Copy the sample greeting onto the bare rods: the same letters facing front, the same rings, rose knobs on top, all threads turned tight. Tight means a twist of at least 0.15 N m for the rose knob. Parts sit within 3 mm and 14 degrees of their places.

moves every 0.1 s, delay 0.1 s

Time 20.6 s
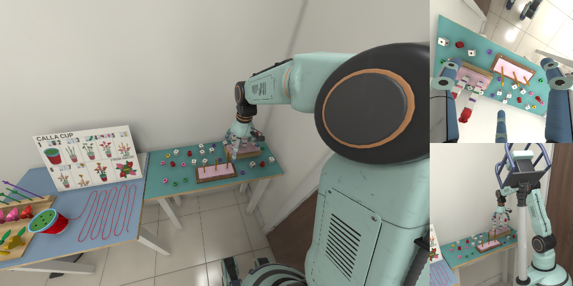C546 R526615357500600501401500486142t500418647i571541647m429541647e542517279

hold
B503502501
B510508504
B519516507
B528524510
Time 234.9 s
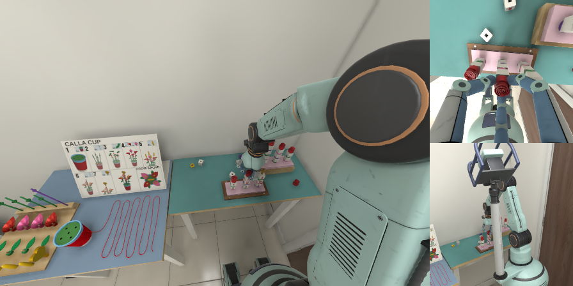C546 R538641338500600500591500459023t500481645i517510646m485509646e545516279

R499499500500545500500
R499499500500534500500
R500500500500523500500
R500500500500511500500
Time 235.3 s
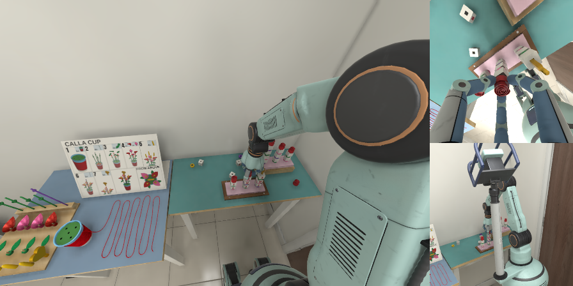C546 R538641338500600500551500414023t500481645i518510646m485509646e545516279

hold
hold
R499499500500493500500t500504498i492496496m505497497
R499499500501483499500t500501499i497499499m502499499
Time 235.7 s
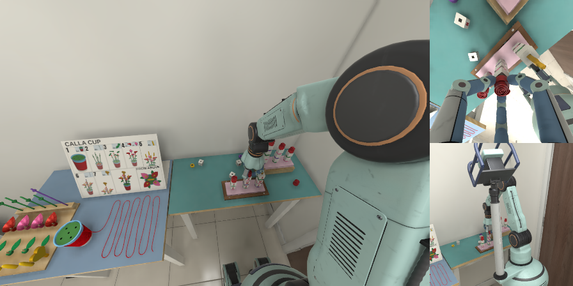C546 R538641338500600500538500407022t500481645i518510646m485509646e545517279

R500499500501471499500t500499500i501500500m499501500
R500499499500460500500t500497500i503501500m498502500
R500499499499452500500t500497500i503501500m498502500
R500500499500448500500
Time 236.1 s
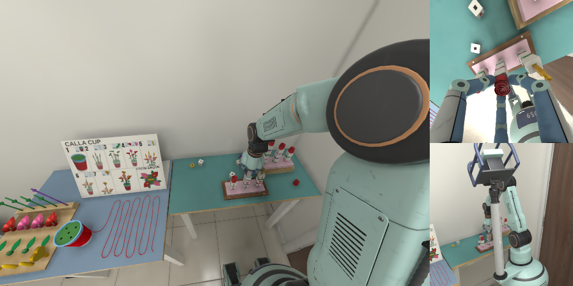C546 R538641338500600501572500430026t500479645i519512646m483510646e545516278

R500500500500447500500
R501500500500447500500
R501500500499446500500m499500500
R501500500499447500500m497502500
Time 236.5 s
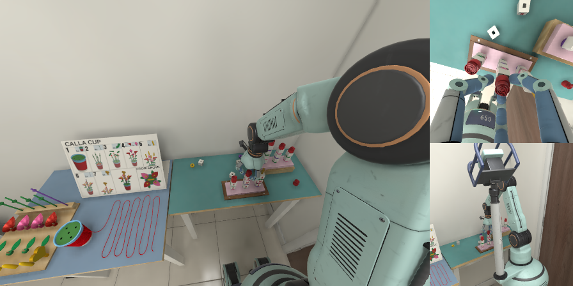C546 R538641338500600501600500502030t500477645i521512646m482511646e545516278

R501500500500447500500t500499501i501500500m497502501
R501500500500447500500t500498501m497502501
R501499500500447500500
R500499500499446500500
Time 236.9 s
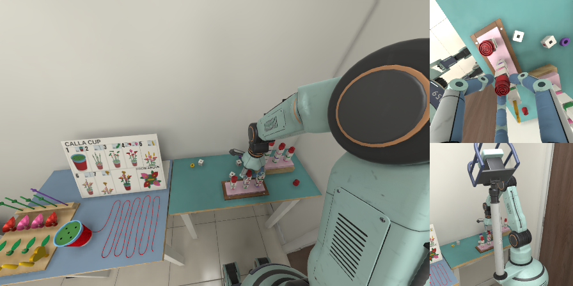C546 R538641338500600501569499573033t500476646i522512646m479512646e545516278

R500500500499447500500i500501500m499500500
R500500501500447500500
R500500501500446500500
R500500501500447500500
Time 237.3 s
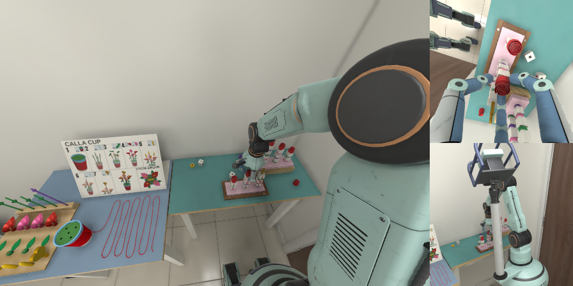C546 R538641338500600501495499600035t500475646i522513646m478513647e545516278

R500500501500448500500
R500500501499447500500
R500500500499447500500
R500500500500446500500
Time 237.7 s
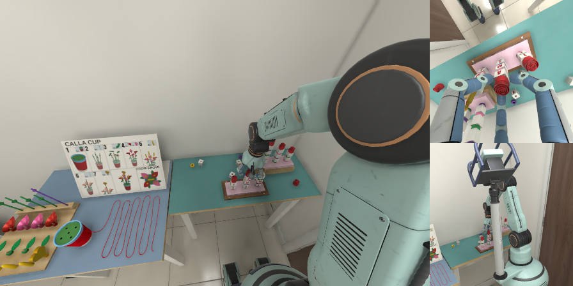C546 R538641339500600501426500567035t500475646i522513646m478513647e545516278

R499499501500447500500
R499499501500447500500
R499500500500447500500
R500500500500446500500
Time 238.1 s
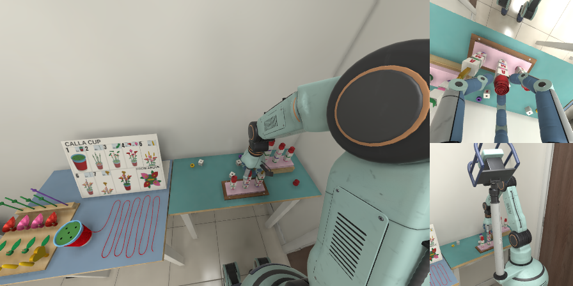C546 R538641339500600500400500493035t500475646i522513646m478513647e545516279

R499500500500447500500
R499500500500447500500
R499500500500450500500
R500500499500454500500i500499500m501499500
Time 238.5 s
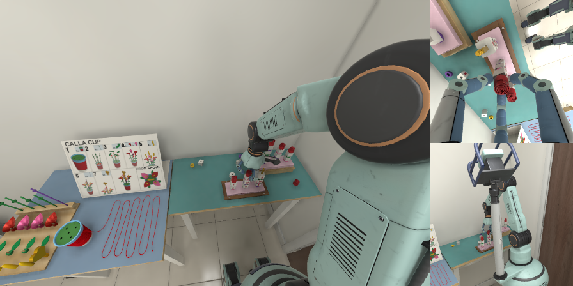C546 R538641339500600501428500430035t500475646i522513646m478513647e545516278

R500500499500466500500t500503499i496497498m505497498
R500500500500478500500t500504500i497498500m504498500
R500500500500489500500t500511500i491495500m510494500
Rt500510501i492495501
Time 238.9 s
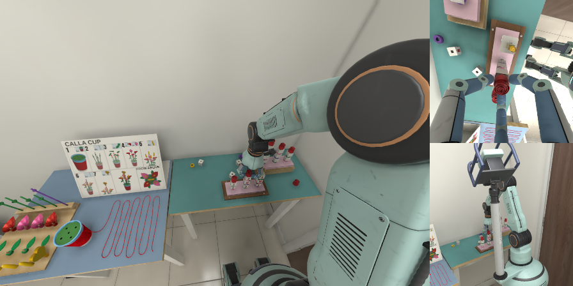C546 R538641339500600501480501402031t500476646i520512645m480511646e545516278

Rt500499500i500500499m500500499
R500500500500500500500t500502497i496497496m503498496
Rt500506495i491495494m508496494
R500500500500501500500t500508496i491494495m509495495
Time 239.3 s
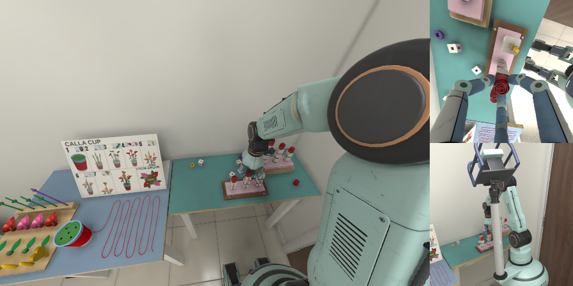C546 R538640339500600501486501401025t500479647i518511646m483510646e545516278

R500500500500508500500t500507497m508496497
R500500500500517500500m507495497
R500499500500529500500
R500499500500540500500
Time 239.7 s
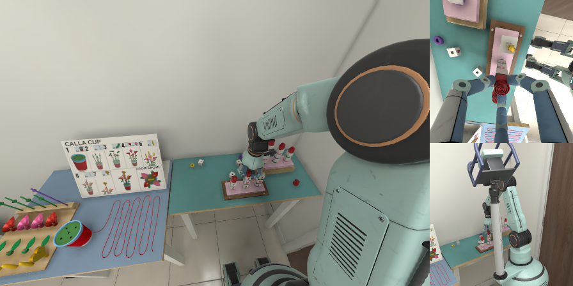C546 R538641339500600501478501402023t500480646i518510645m485510645e545516278

R501500501500548500500
R501500500500552500500
R501499500500552500500
R501500500500553500500
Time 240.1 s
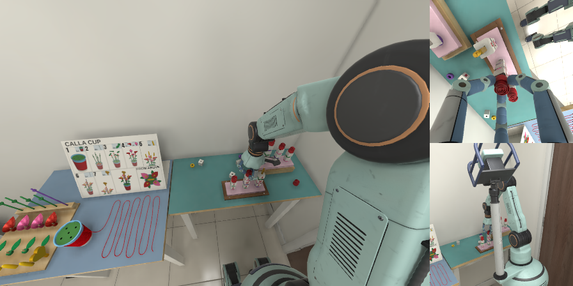C546 R538641339500600500419500441023t500480646i518510645m484509646e545516278

R501500500500554500500
R501499499500554500500
R501500499500554500500
R501500499500553500500
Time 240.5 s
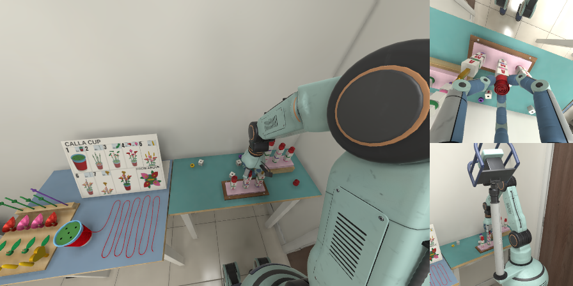C546 R538641339500600501402500517023t500480646i518510645m484509646e545516278

R500500499500553500500
R500500499500553500500
R500500499500552500500
R500500499500554500500
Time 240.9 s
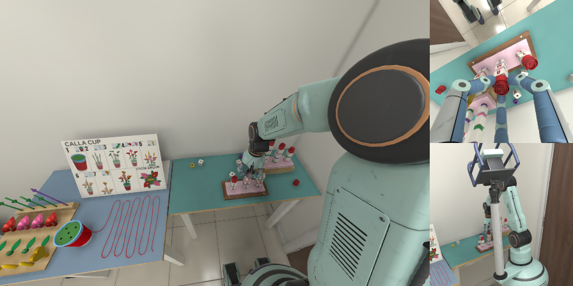C546 R538641339500600501443499582023t500480646i518510645m484509646e545516278

R500500499500553500500
R499500499500554500500
R499500499500553500500
R499500499500552500500
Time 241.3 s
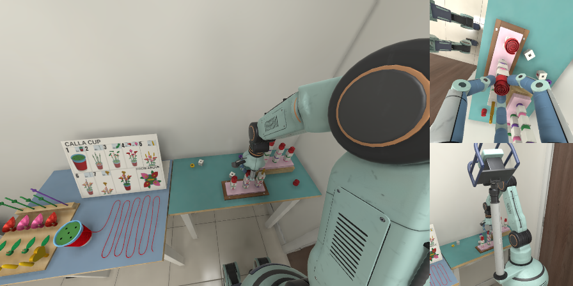C546 R538641338500600501520499598023t500480646i518510645m484509646e545516278

R499500499500553500500
R499500500501553500500
R498500500501553500500
R498499499500552500500
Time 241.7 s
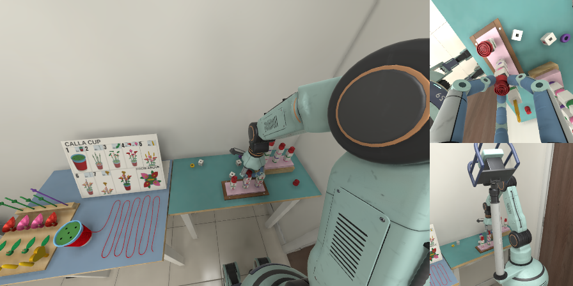C546 R538641338500600501584499554023t500480646i518510645m484510646e545516278

R499499500500552500500
R499500500500553500500
R499500500501554500500
R499500500501552500500i491493496m506494497
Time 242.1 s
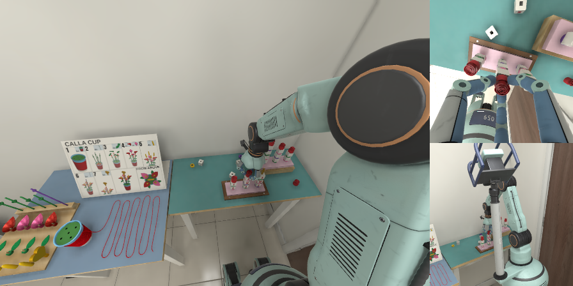C546 R538641338500600500597500477023t500481646i518511645m484510646e545516278

R498499501500550500500
R499499501500545500500
R499500501500534500500
R499500500500522500500
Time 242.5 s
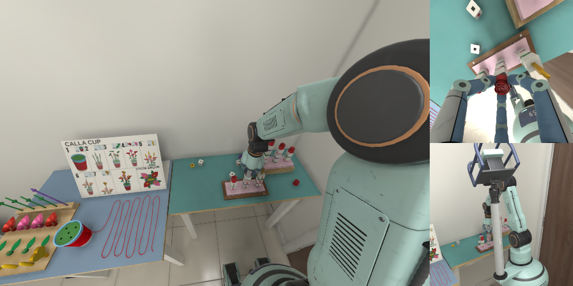C546 R538641338500600500556500417023t500480646i518510646m485510646e545516278

R499500500500512500500
hold
hold
R500499500500492500500t500505498i493496497m504496498
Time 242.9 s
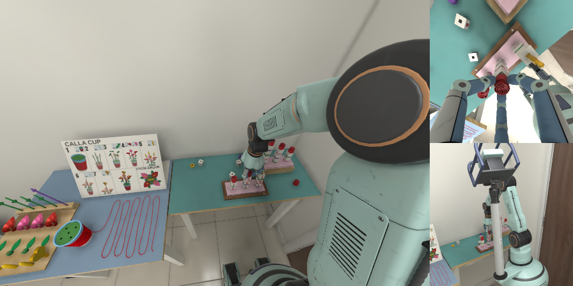C546 R538641338500600500537500407023t500480646i519510646m485509646e545516278

R500499501501483500500t500502499i497499499m501499499
R500500500501471500500t500499500i501500500m499501500
R500500500500460500500t500497500i504501500m498502500
R500500500499452500500t500496500m498502500
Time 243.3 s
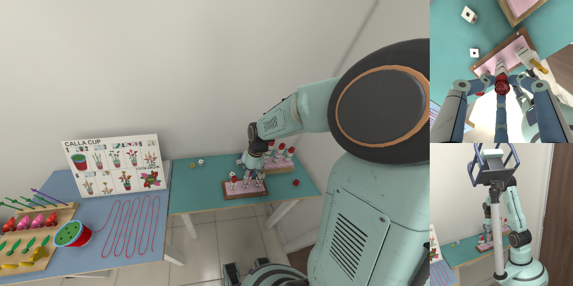C546 R538641339500600501558501419025t500480646i518511646m483509646e545516278

R501500499500448500500
R501500499500448500500t500499500i500499500
R501500499500447500500t500499500i500500501m497502500
R500500500500447500500
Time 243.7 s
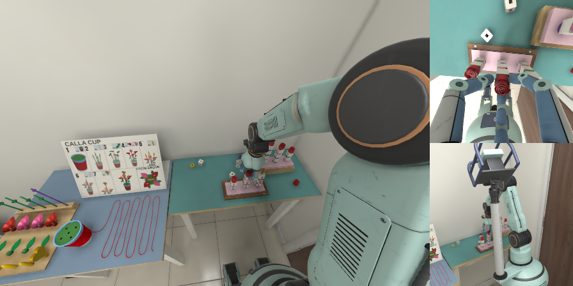C546 R538641338500600501598500480031t500476646i522512646m481511646e545516278

R501500500500447500500t500498501i501501501m497501501
R501500500500448500500
R501500500500448500500
R501500501500448500500i500501500
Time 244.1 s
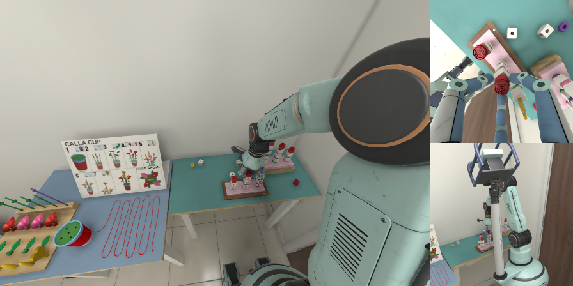C546 R538641338500600501583499556035t500475647i522512647m478513647e545516278

R500500501500448499500
R500500501500447499500
R500500500499448500500
R501500500499448500500
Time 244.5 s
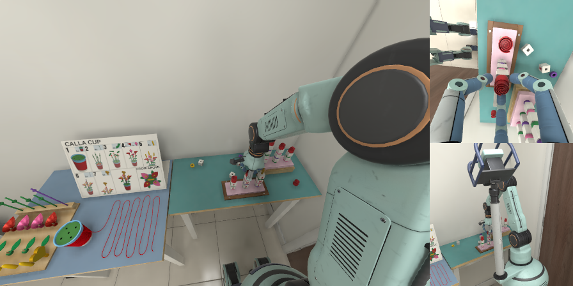C546 R538641339500600501518499598035t500474647i522513647m478513647e545516278

R501500501500448500500
R500500501500448500500
R499500501500448500500
R499500501500447500500
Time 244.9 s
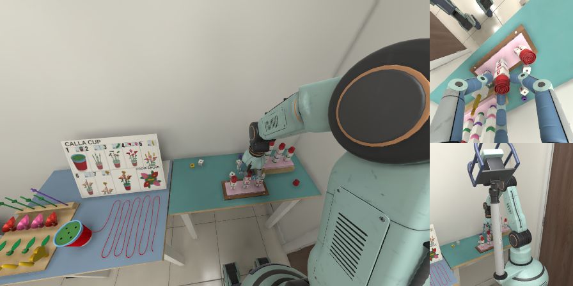C546 R539641339500600501452499588035t500474647i522513647m478513647e545516278

R500500501500448500500
R500500500500450500500
R500500500500455499500t500501499i498499499m502499499
R499500500500466499500t500502500i499499500m501500500
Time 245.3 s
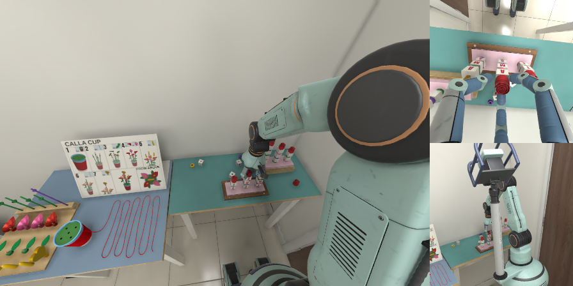C546 R538641339500600501404499529035t500474647i522513647m478513647e545516279

R499500500500479500500t500505500i495497500m505498500
R500500500500489500500m504498500
Rt500505500i495497500m504497500
Rt500502499i496498498m503498499
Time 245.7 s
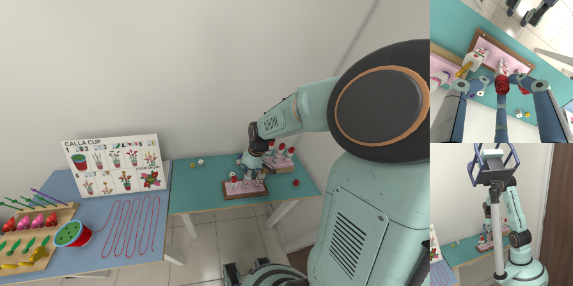C546 R538641339500600501401500483028t500478647i519511647m481511647e545516279

Rt500509496i486492493m512493494
Rt500516492i478487486m521488487
Rt500517491i477486485m522488486
Rt500516492m521488487
Ri478487486
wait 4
R500498500
hold
hold
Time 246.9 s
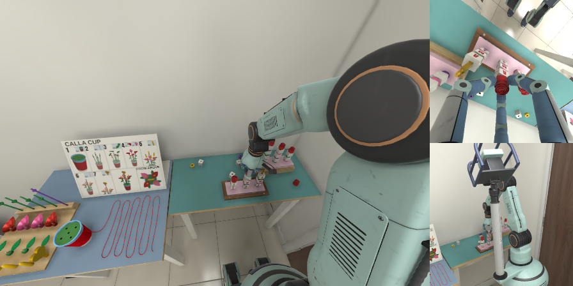C546 R538641339500600501401500483022t500482645i517510646m484509645e545516278

R501499500500508501500
R501499500500518501500
R501500500500531500500
R500500500500542500500
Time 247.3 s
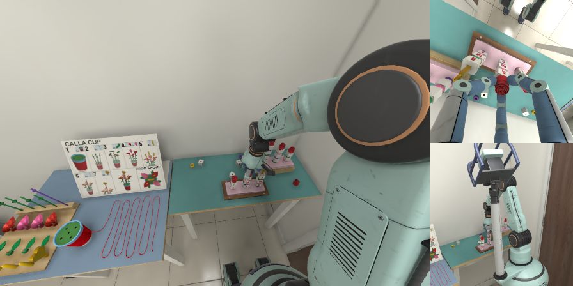C546 R539641339500600501400499502022t500482645i517510646m484509645e545516279

R500500499500549500500t500517491i477486485m522487486
R501501499500553500500t500519489i474485482m524486483
R501501499500554500500t500521488i471483480m527484481
R500500499500554500500t500522487i470482478m528483479
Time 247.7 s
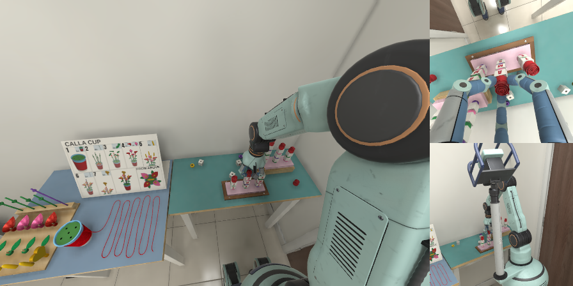C546 R539641339500600501428499570021t500482645i517510646m485510645e545516279

R500500499500554500500
R500500499500554500500
R500500498500555500500
R500500498500555500500
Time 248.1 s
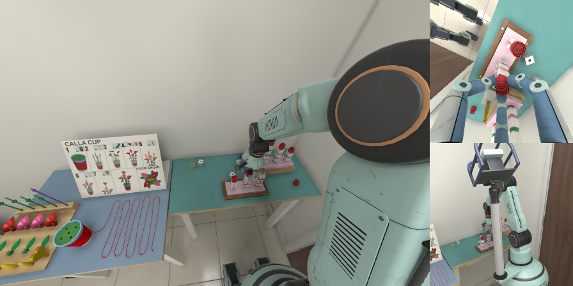C546 R539641339500600501501499600021t500482645i517510646m485510645e545516278

R500500499500556501500
R499500500500554501500
R499500500500554500500
R499500499500554500500
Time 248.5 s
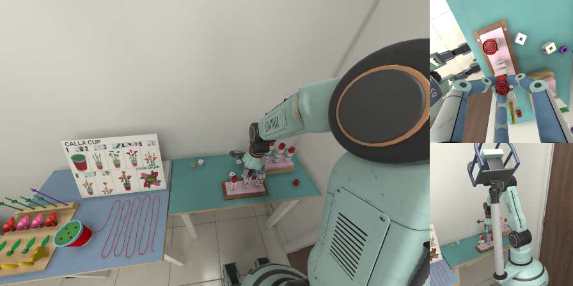C546 R538641338499600501575500567021t500482645i517510646m486510645e545516278

R499500500500552500500t500517491i475486484m520485486
R499500500499548500500t500515493i477488487m517486489
R499500500500535500500
R499500500500523500500i476489486m517485488
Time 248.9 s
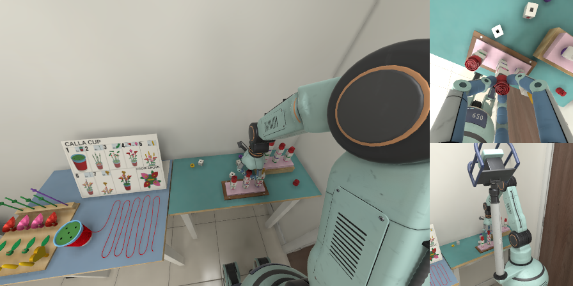C546 R538641338500600501600500499021t500482645i518509646m486510645e545516278

R500500500500512500500t500518491i473488484m520483486
Rt500520489i470486481m522482483
Rt500523487i468485478m525481480
hold
R500500500500502500500
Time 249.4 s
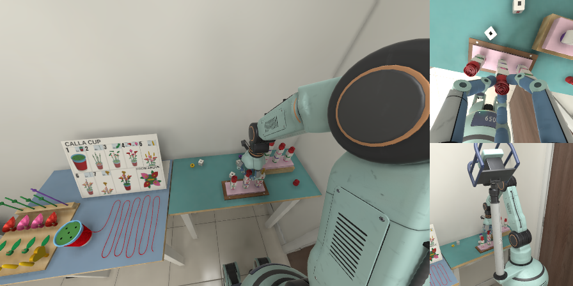C546 R538641338500600501599500484021t500482645i518509646m486510645e545516278

R499500500500507500500m524480481
R499500500499513500500
R499500500499519500500
R499500500500522500500
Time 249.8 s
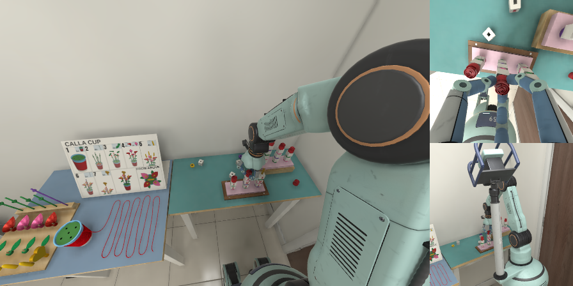C546 R538641338500600501597500474021t500482645i518509646m486510645e545516279

R499500500500521500500
R499500500500517500500i467486477
R499500500500510500500
hold
